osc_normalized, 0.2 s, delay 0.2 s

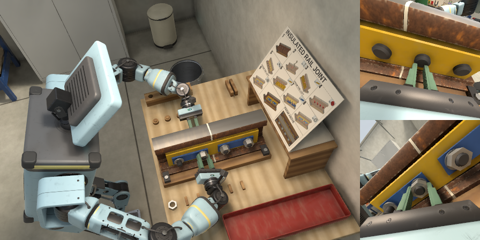R 568 -65 99, -1 100 0, 90 1 -45, 35. L 568 78 97, 3 -91 -42, -100 -4 1, 16. Base. Camera 458 -764 1316, 4 61 -79, 97 -21 -12

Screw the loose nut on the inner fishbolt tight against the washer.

[0.000, -0.002, 0.009, -0.005, 0.642, 0.003, 0.50, 0.000, 0.000, 0.000, 0.000, 0.000, 0.000, 0.70, 0.000, 0.000, 0.000]
